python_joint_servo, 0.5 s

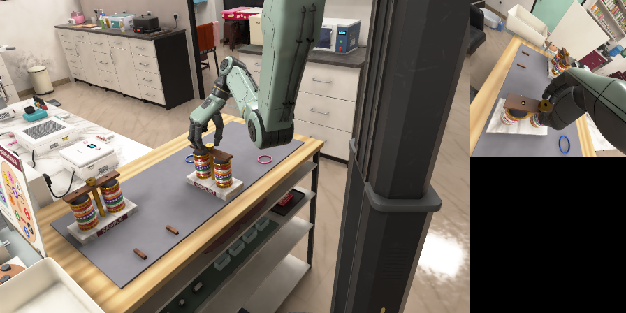R joints 68 15 92 39 -111 -91, 347 -360 178, 1 -1 -100, 82 58 0, 32, tips 19 30 148, 31 82 150, 8 82 149, -13 49 79. Torso joints 838. Base. Camera 120 630 723, 12 -85 -51, -99 -10 -7
arm.servo_j([1.193, 0.257, 1.598, 0.676, -1.931, -1.594])
arm.gripper.move(0.032)
arm.move_thumb(0.019, 0.030, 0.148)
arm.move_index(0.031, 0.082, 0.150)
arm.move_middle(0.008, 0.082, 0.149)
arm.move_ring(-0.013, 0.049, 0.079)
torso.move(0.838)
base.move(0.000, 0.000, 0.000)

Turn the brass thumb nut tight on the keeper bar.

arm.servo_j([1.197, 0.251, 1.599, 0.680, -1.931, -1.573])
arm.gripper.move(0.025)
arm.move_thumb(0.019, 0.035, 0.148)
arm.move_index(0.031, 0.076, 0.150)
arm.move_middle(0.008, 0.077, 0.149)
